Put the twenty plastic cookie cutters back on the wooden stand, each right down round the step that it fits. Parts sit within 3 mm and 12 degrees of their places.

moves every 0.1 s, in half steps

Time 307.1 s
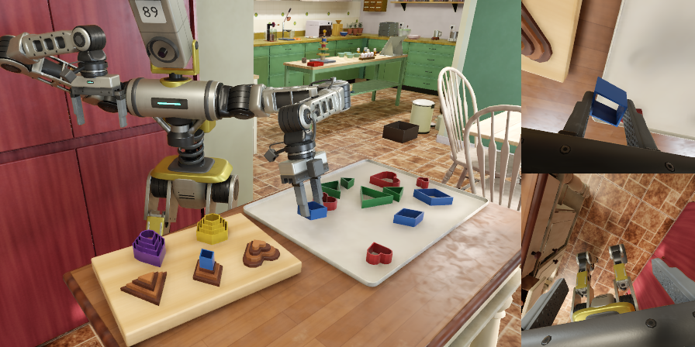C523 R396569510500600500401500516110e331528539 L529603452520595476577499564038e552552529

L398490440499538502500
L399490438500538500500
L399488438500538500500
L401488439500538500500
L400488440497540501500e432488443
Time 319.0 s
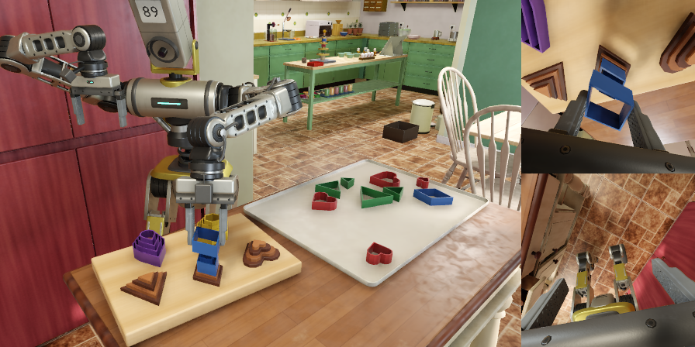C523 R396569510500600500401500516110e331528539 L475603420499595469600500497050e515548497

L500524500501502498500
L500536500
L500538500498500499500
L500540500
L500540500
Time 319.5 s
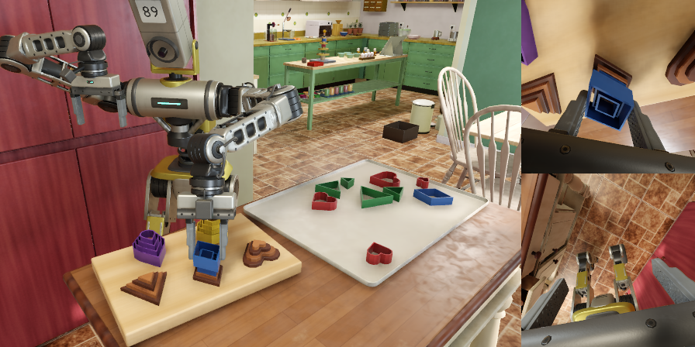C523 R396569510500600500401500516110e331528539 L475612420500595469600499497050e515551496

L500534500
L500522500e495504496
L500512500
L500506500500500500510
L500504500500500500507
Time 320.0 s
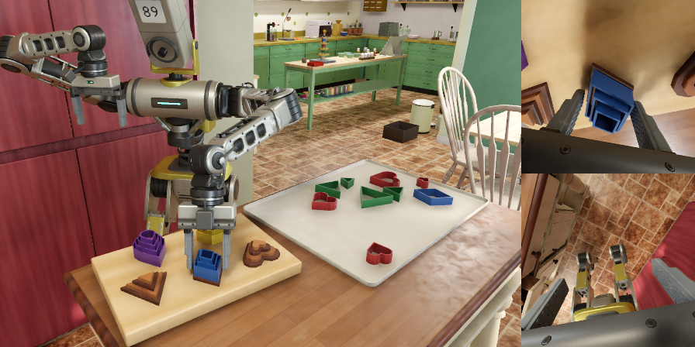C523 R396569510500600500401500516110e331528539 L475618420500595469600499497059e515553496

hold
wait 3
L500490500
L500476500
L502450501
L509434504500498500500
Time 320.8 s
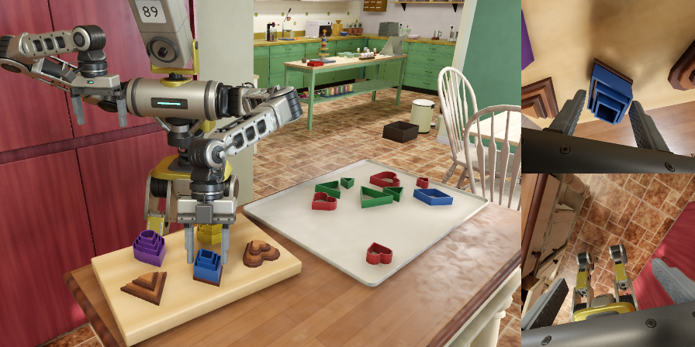C523 R396569510500600500401500516110e331528539 L475612420500595468600499497057e515551496

L540440524500488500500
L573458546502478501518e565470540
L596480558502470501500e579478552
L599496561500468500500
L598508563500468500500
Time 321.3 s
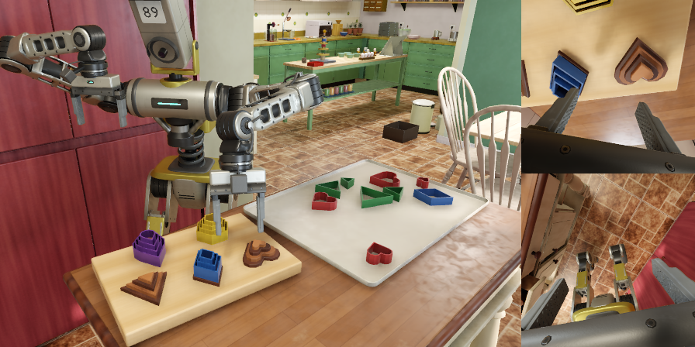C523 R396569510500600500401500516110e331528539 L493603431505595469599500517075e532546507

L600510564502468501500
L601510562503468499500
L599508561501470498500
L599508561500470500500e557522570
L601510562500468500500
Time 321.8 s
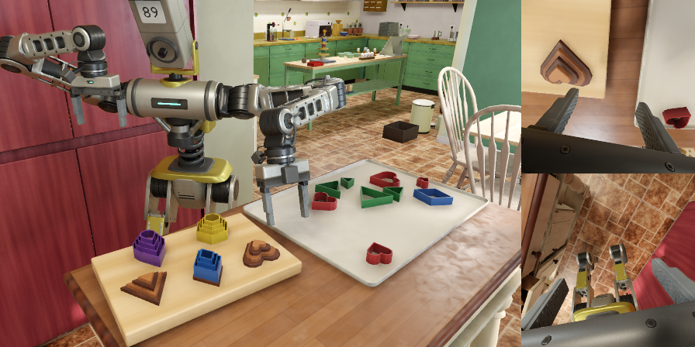C523 R396569510500600500401500516110e331528539 L520605448514595472590500544075e550551525

L601510562502468501500
L600510564503468499500
L599508561501468498500
L599508561500468500500
L599510561500470500500
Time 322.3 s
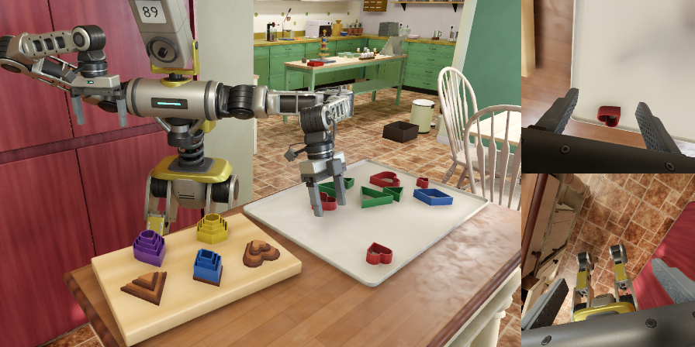C523 R396569510500600500401500516110e331528539 L544607463521595476575500566075e560563544

L601510562501470498500
L601508562501468498500
L599508561500468500500e503546553
L599510561500468500500e500544547
L599510561500468500500e498536541
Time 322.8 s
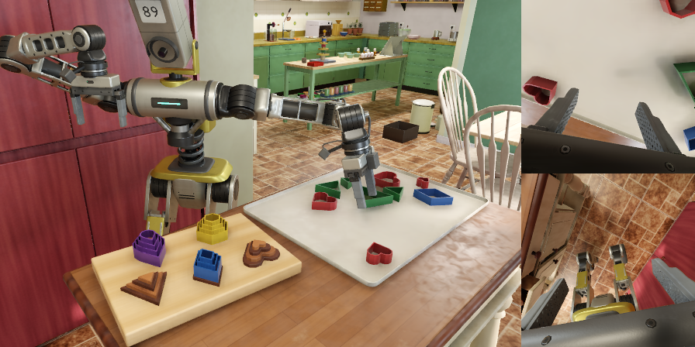C523 R396569510500600500401500516110e331528539 L571610480526595483553501585075e562576560

L600508564501470498500e497528539
L598508563501470498500e497522530
L599508561501468498500e497516521
L600508560501468498500e498510514
L599508561500468500500e499504511
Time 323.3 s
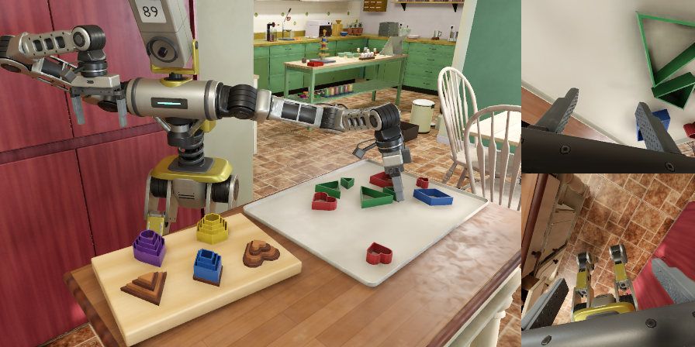C523 R396569510500600500401500516110e331528539 L597612496530595492527500596075e561581567

L599508561500470500500e500500504
L599508561501470498500e502494496
L596510558501470498500e502490487
L585512550499474497500
L569514540499478497500
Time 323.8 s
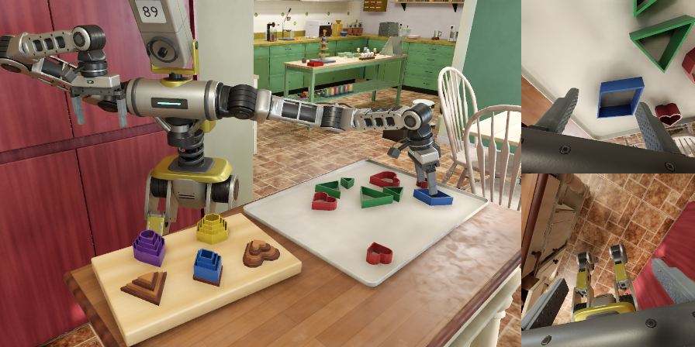C523 R396569510500600499401500516110e331528539 L625615514530595501497500600075e562580566

L547514527501484498500
L525512512501492498500
L512508503
hold
hold
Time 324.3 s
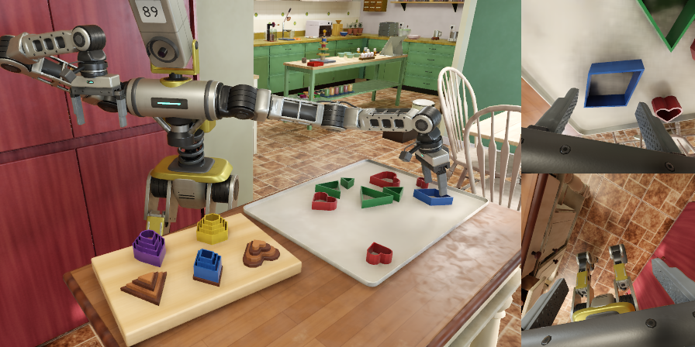C523 R396569510500600500401500516110e331528539 L632618518531595504489500599075e562578564

hold
hold
L498510499
L496520500
L497530501
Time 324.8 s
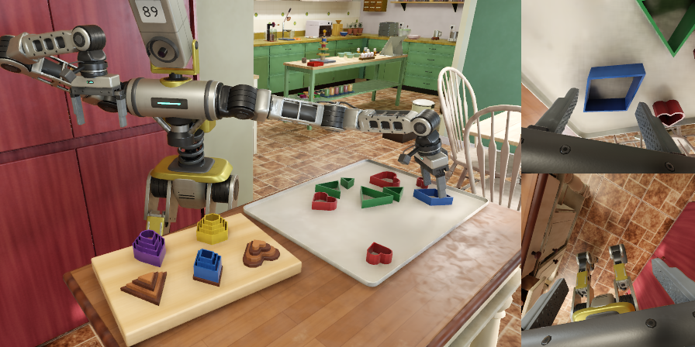C523 R396569510500600500401500516110e331528539 L631621518531595504489500599075e562578564

L500536500
L500530500
L500520500
L500510500
hold
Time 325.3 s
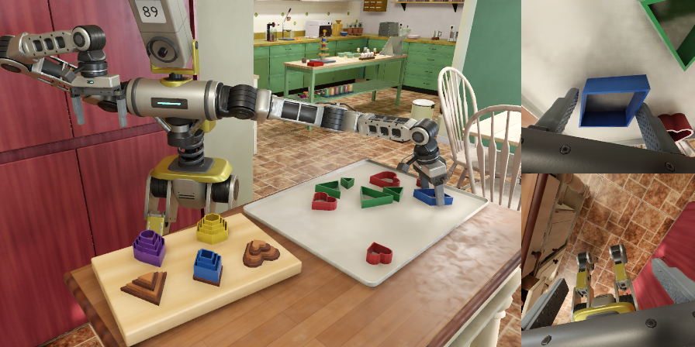C523 R396569510500600500401500516110e331528539 L631627518531595503489500599075e562579565

hold
L500500500500500500484
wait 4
L500500500500500500496
hold
hold
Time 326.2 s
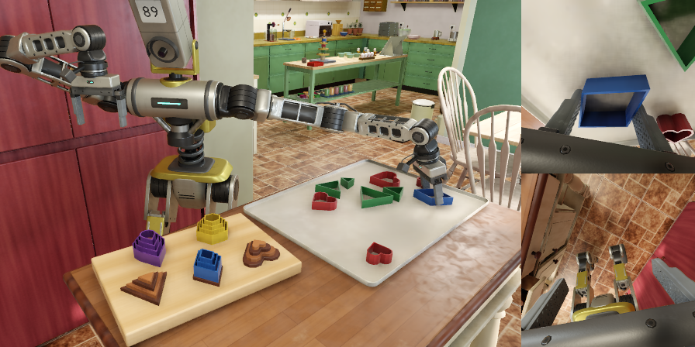C523 R396569510500600500401500516110e331528539 L631627518531595503489500599062e562579565

L500488500
L498474499
L494454495
L481440489
L452442470500504500500e499504502
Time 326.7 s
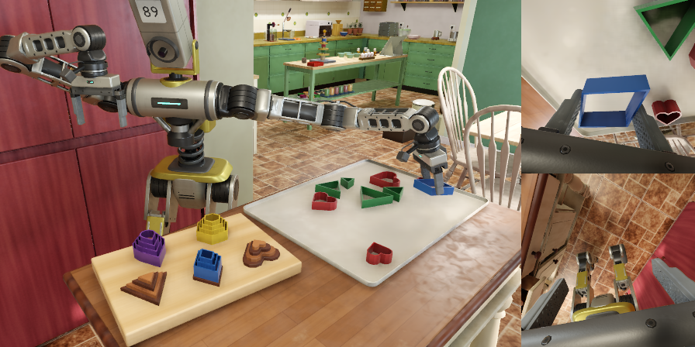C523 R396569510500600500401500516110e331528539 L628616516531595503490500599062e562578565

L423456452500508500500
L408472442500508500500
L403484440501508503500
L401490439501508503500
L399492438499510502500
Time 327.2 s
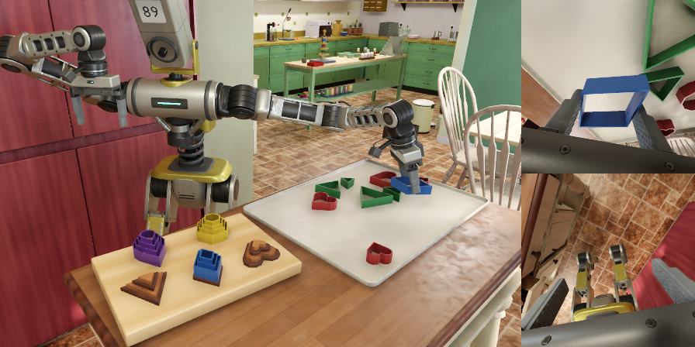C523 R396569510500600500401500516110e331528539 L604610501532595501497500600062e562578565

L399492438499510502500e501492474
L399492438501508503500
L400492436499508502500
L401492439500510500500
L401492439500510500500
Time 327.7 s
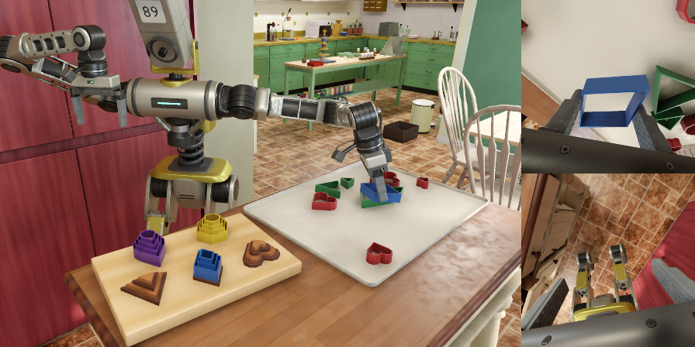C523 R396569510500600500401500516110e331528539 L580608486532595498505500600062e562573557

L402492437501510503500
L402492437501508503500
L402490437499508502500
L401490439500510500500
L401490439500510500500e470448430
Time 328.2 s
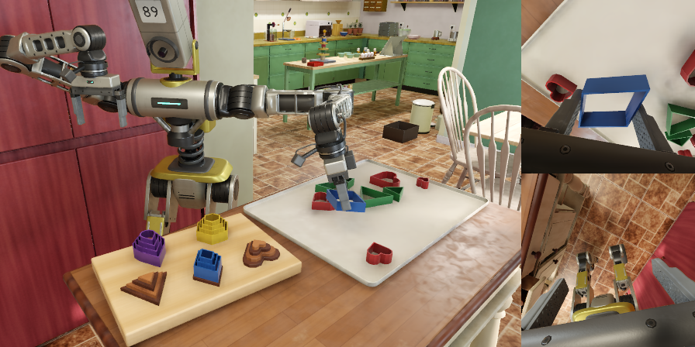C523 R396569510500600500401500516110e331528539 L551605468531595496514499599062e558560540

L401490439499508502500e462446428
L403488440499508502500
L403490440499510502500
L402490437498510499500
L402490437498508499500
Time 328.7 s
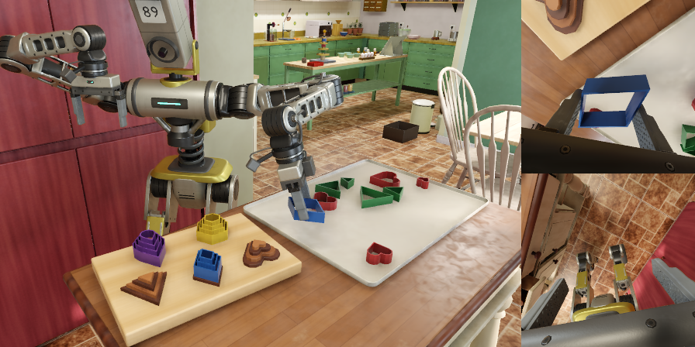C523 R396569510500600500401500516110e331528539 L525602451531595493522500598062e545548520

L401490439500508500500
L403490440499510502500e422480436
L403490438499510502500e416484439
L403490438500510500500e409490445
L401492439500510500500
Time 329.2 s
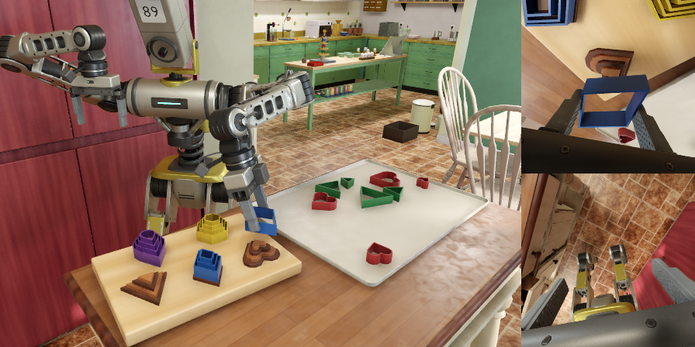C523 R396569510500600499401500516110e331528539 L499600435530595492530499595062e523544502

L403492440498508499500
L404494440498508499500
L417504446497508501500
L432514456497508501500
L458518471
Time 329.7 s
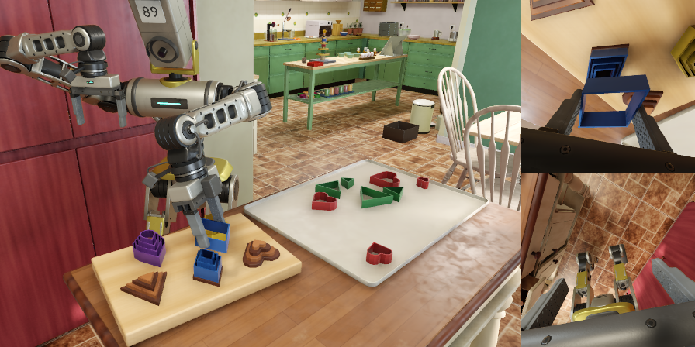C523 R396569510500600500401500516110e331528539 L477601421529595489537500593062e496549492

L478518485500502500500
L494512495
hold
L500500500
hold
L500502500
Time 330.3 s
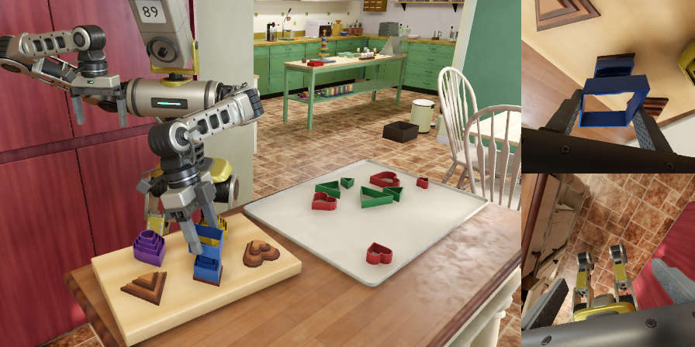C523 R396569510500600500401500516110e331528539 L475603420528595489537500593062e491551491

L500512500
L500526500
L500538500
L500546500
L500550500e501514498
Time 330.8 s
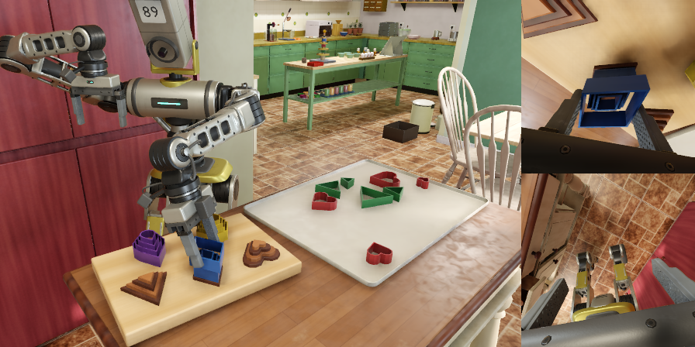C523 R396569510500600500401500516110e331528539 L475612420529595489537500593062e492555491

L500550500e501518498
L500536500e501516498
L500526500
L500512500
L500508500500500500510
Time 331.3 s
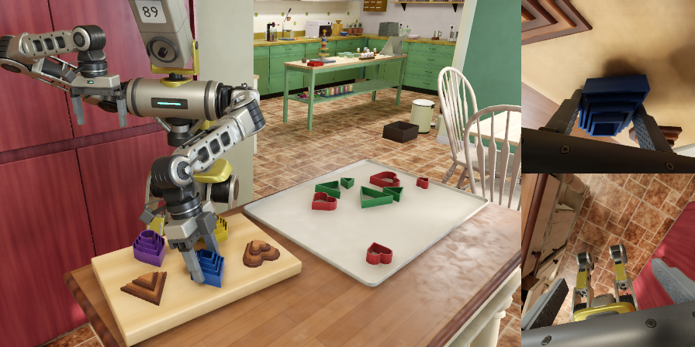C523 R396569510500600500401500516110e331528539 L475619420529595489537500593062e492558490

L500504500500500500507
hold
hold
hold
hold
L500486500
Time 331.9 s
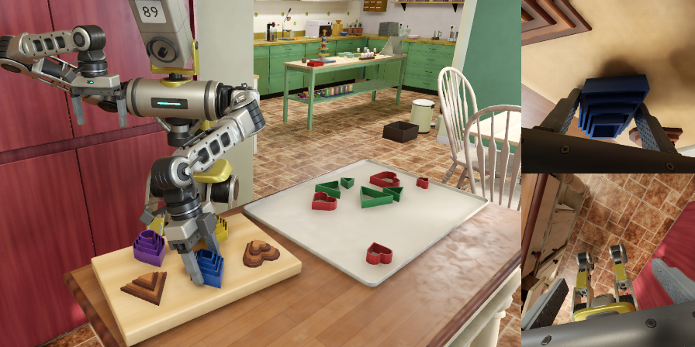C523 R396569510500600500401500516110e331528539 L475620420529595489537500593069e492558490

L500468500
L502438501
L507420508500498500500
L533432534503488508500
L560460565506478516480e613456528
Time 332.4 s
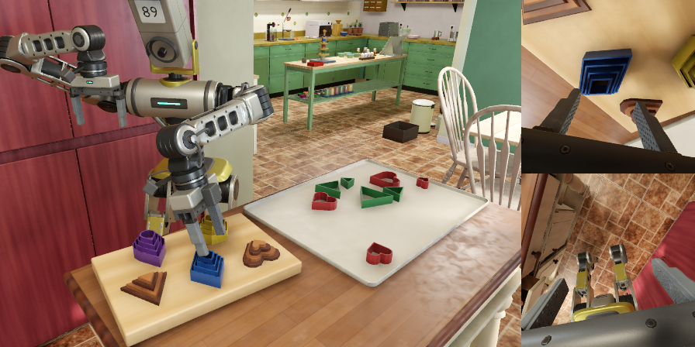C523 R396569510500600500401500516110e331528539 L480604425526596491532500595069e497551492

L577486580507472523500e637468542
L578502587507472523500
L576512586506472525500
L576516586506472525500
L577516584504472524500
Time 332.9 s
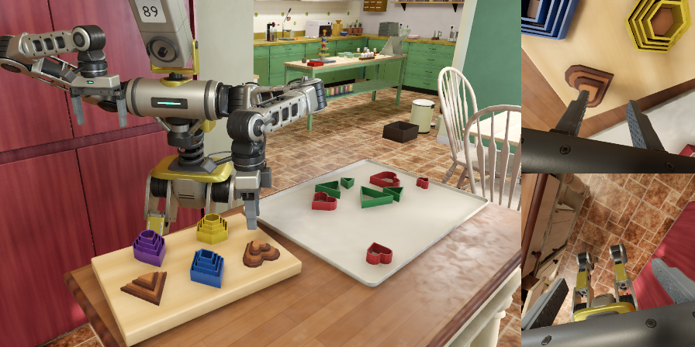C523 R396569510500600500401500516110e331528539 L500605447506600499507501600049e532548507

L575514583502472523500e600524588
L575514583501472525500e591530597
L575516583499472524500
L575514583499472524500
L574514582498472521500
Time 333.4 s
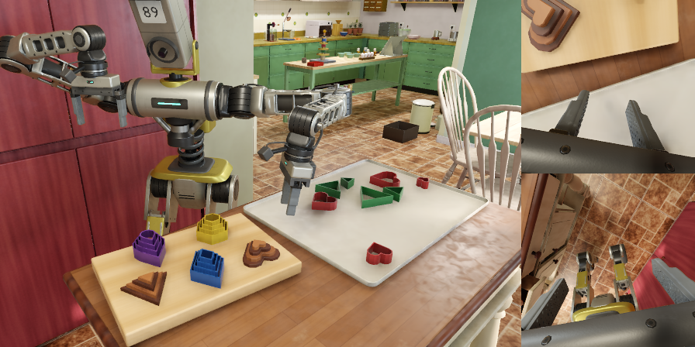C523 R396569510500600500401500516110e331528539 L520609469484599496481500598049e556558534

L574514580497472521500
L574514580494474522500
L574514580494474522500
L573514580494474522500e500568615
L568518575493476519500
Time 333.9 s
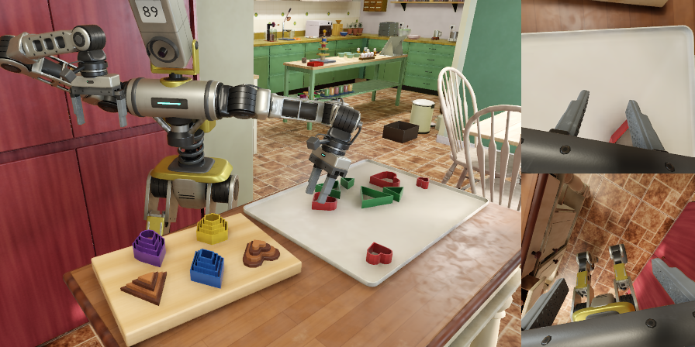C523 R396569510500600500401500516110e331528539 L539612490467593484458500591049e562576566

L559522566492478516500
L542522547495484511500
L525518526497490505500
L511512510501496503500
hold
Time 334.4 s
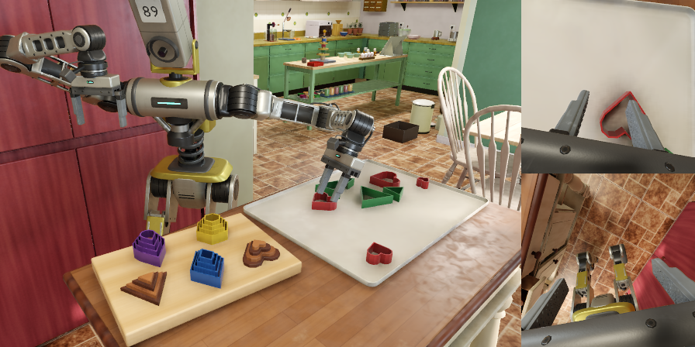C523 R396569510500600500401500516110e331528539 L547617499462590477449500586049e559584581

hold
hold
B500500504
B500500516
B500500533
R503500499 L501500503 B500500550
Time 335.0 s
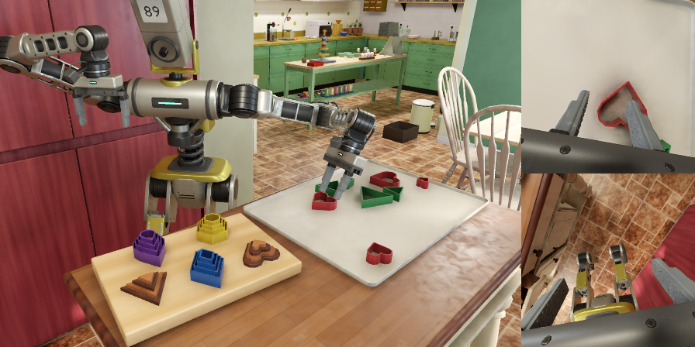C523 R400569508500600500401500511110e334528534 L551617504464590476445500583049e559583586

L503500504 B500500561
B500500566
B500500566
B500500562
B500500552
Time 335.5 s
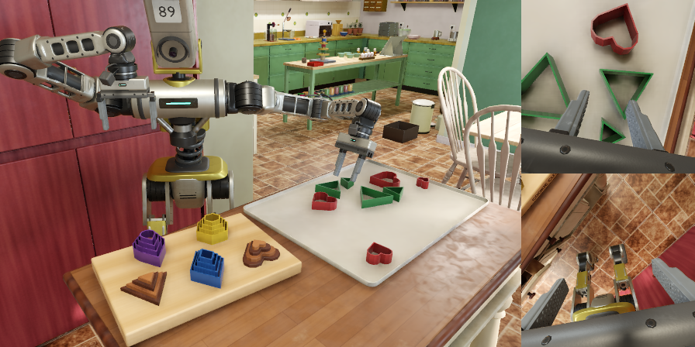C523 R419569502500600500401500488110e349528512 L567617534470590468427500568049e555584615

B500500537
L499500497 B500500519
hold
R497500501 L499500497
hold
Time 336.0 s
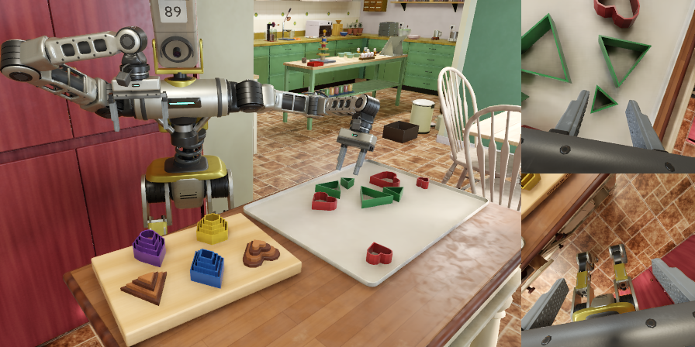C523 R425569501500600500402500481110e354528506 L570617543472590466422500563049e553583623

hold
L500500500
hold
hold
L498514499
L498528499
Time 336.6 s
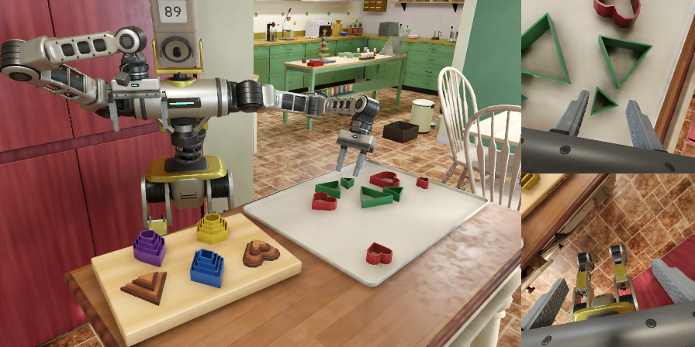C523 R425569501500600500402500481110e354528506 L570619542472590466422500563049e553583623

L498536499
L500536500
L500530500498500499500
L500522500
hold
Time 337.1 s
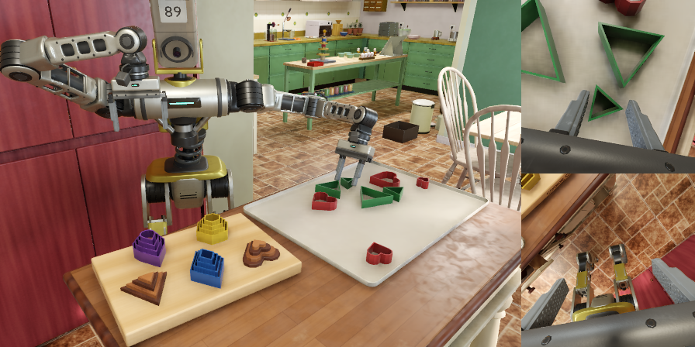C523 R425569501500600500402500481110e354528506 L570626542472590466422500563049e552584625

hold
hold
L500500500500500500484
hold
hold
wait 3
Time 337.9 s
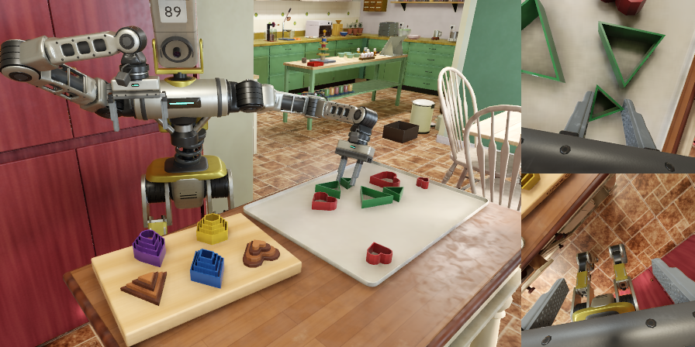C523 R425569501500600500402500481110e354528506 L570626542472590466422500563037e552584625

L500488500
L501472498e503502495
L494450488500498500500e508498488
L486436473500494500500e516488481
L469440445500486500500e524482469
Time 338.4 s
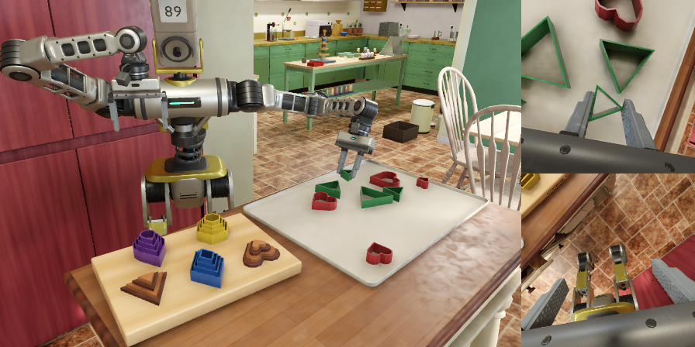C523 R425569501500600500402500481110e354528506 L569617540473590465421501561037e554583623

L455456418500478500500e532476453
L448472401500474500500e536468444
L447482399499474502500
L447486399499474502500
L447486399500474500500
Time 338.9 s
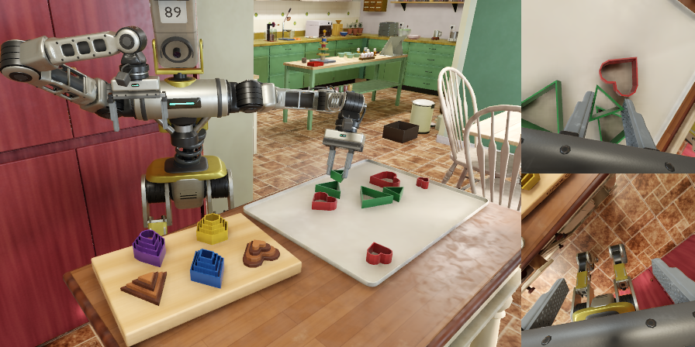C523 R425569501500600500402500481110e354528506 L556609515481590461410500543037e563574607

L445486398500474500500
L445488398497472501500
L447488399497472501500
L449488400500474500500e499444391
L449486398500474500500e488438387
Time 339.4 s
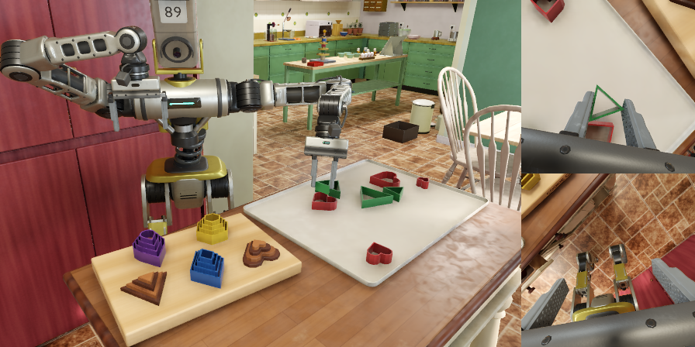C523 R425569501500600500402500481110e354528506 L543606491490590457402500522037e567559581

L448486397498472499500e477446387
L447486399498472499500e467458389
L446486401500474500500e456460390
L449486400500474500500
L449488400498474499500
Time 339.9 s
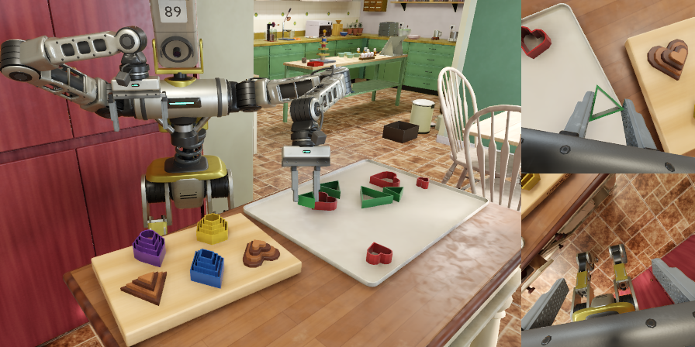C523 R425569501500600500402500481110e354528506 L529602464501590457400500498037e556547550

L449486400498474499500
L449486400500474500500
L449486400499474502500e405494407
L450488402498474499500e395502414
L455492409498476499500e391512423
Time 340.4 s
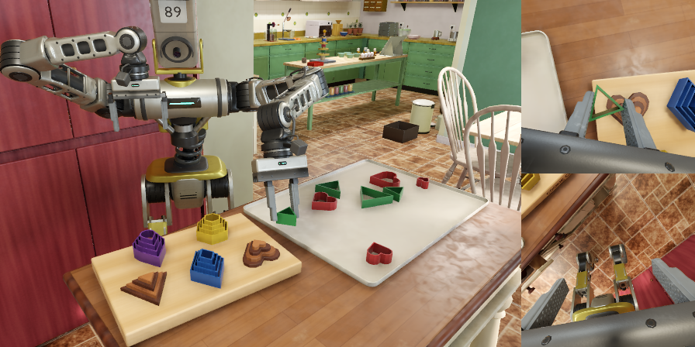C523 R425569501500600500402500481110e354528506 L513599435512590458404500472037e533545525

L461500421498478499500
L473506445498486499500
L486510469500492500500
L498506486
hold
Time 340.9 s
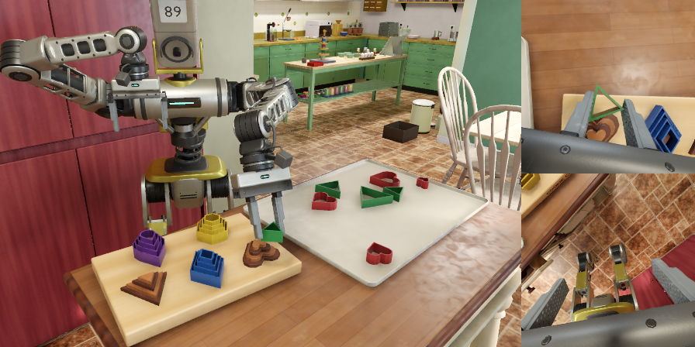C523 R425569501500600500402500481110e354528506 L506600422517590460408500461037e514550514

hold
L502502501
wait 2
B500500496
B500500483
B500500466
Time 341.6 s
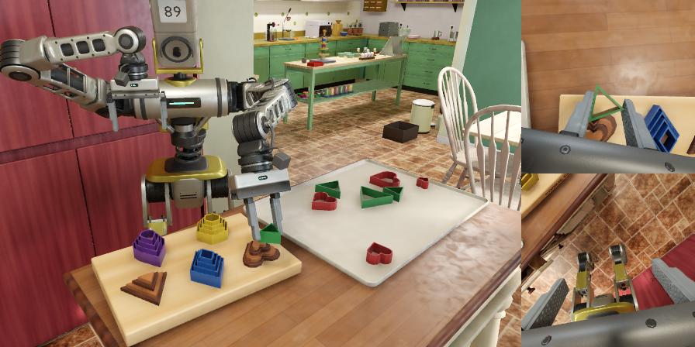C523 R423569501500600500402500483110e352528507 L504600420516590460407500463037e512551512

L496500500 B500500450
R497500501 L496500500 B500500440
R497500501 L496500500 B500500434
B500500433
B500500439
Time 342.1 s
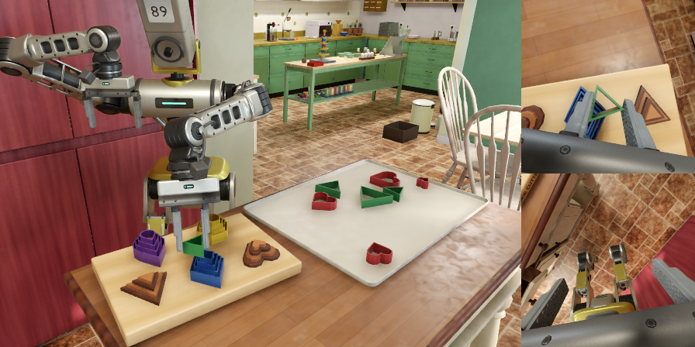C523 R405569506500600500400500504110e337528527 L466600410507590457401500484037e494551497

B500500450
L503498499 B500500465
B500500482
R503500499 L504500500
hold
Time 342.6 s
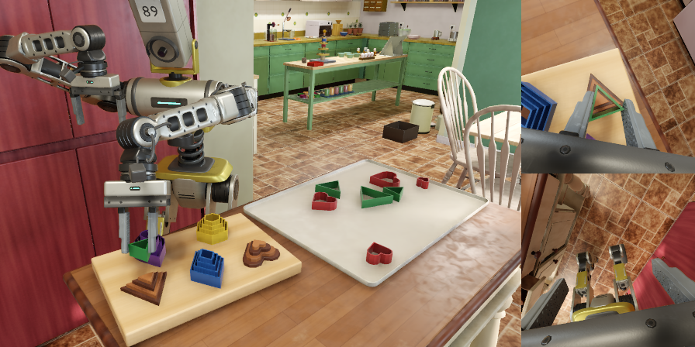C523 R396569510500600499401500516110e331528539 L446600407503590456400500495037e484551491

L503500499
hold
hold
hold
L500520500
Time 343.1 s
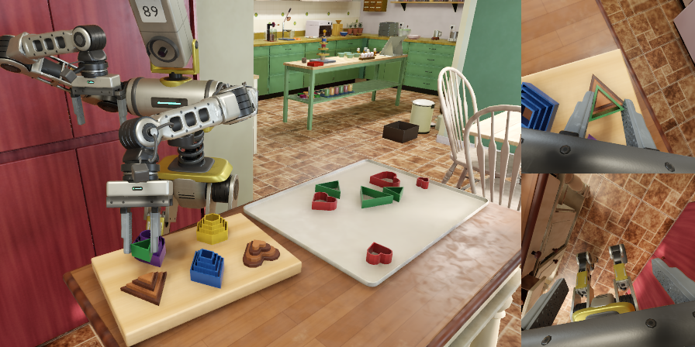C523 R397569510500600500401500515110e331528538 L447600407502590456400500495037e485551492

L498540499
L499550497
L499546497
L501534498
L500520500
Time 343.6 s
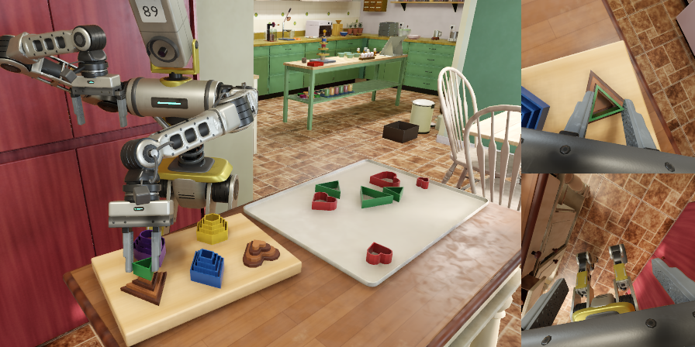C523 R397569510500600500401500515110e331528538 L446611407502590457400500495037e485556491

L500512500
L500512500
L501510498
L500506500500500500510
L500502500500500500507
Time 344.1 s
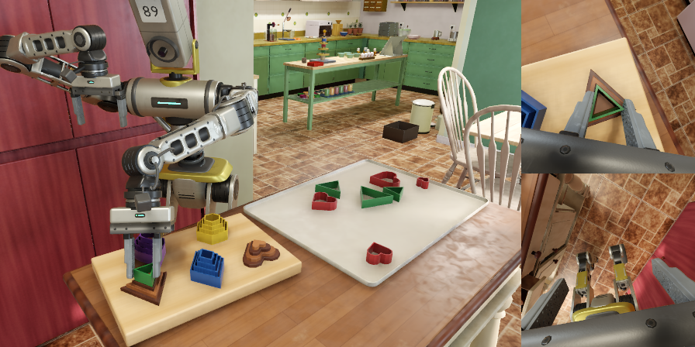C523 R397569510500600500401500515110e331528538 L446613407503590456400500495038e485557490

hold
L500500500
hold
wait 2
L500488500
L500474500
